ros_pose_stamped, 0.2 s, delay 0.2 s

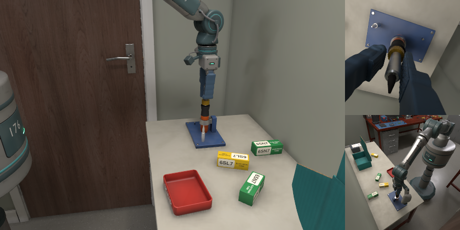R 750 143 164, 0 -1 -100, 10 100 -1, 26. Camera 422 -656 478, 22 88 -42, 97 -25 -1
pose: {position: {x: 0.7497, y: 0.1431, z: 0.1645}, orientation: {x: -0.049, y: -0.999, z: 0.003, w: 0.001}}
gripper: {position: 0.0261}

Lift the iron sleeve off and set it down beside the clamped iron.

pose: {position: {x: 0.7526, y: 0.1392, z: 0.1637}, orientation: {x: -0.245, y: -0.970, z: 0.003, w: -0.001}}
